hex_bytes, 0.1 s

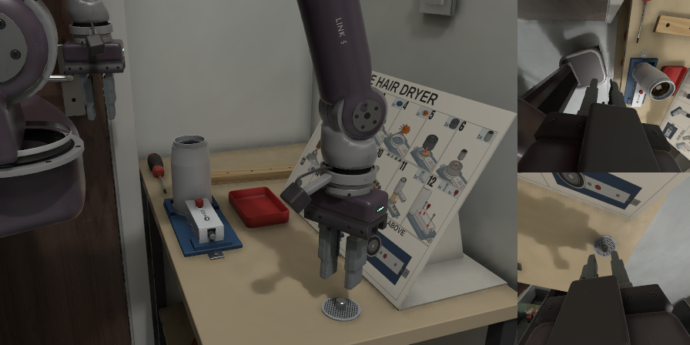R 109 370 602, -1 100 0, 75 1 -66, 28. L -281 226 906, 0 100 4, 99 0 15, 23. Base. Camera 429, 0 35 94, 100 0 0

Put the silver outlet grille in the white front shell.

8027FE80E800800800B468C77587D77F67CF83EC00800800800
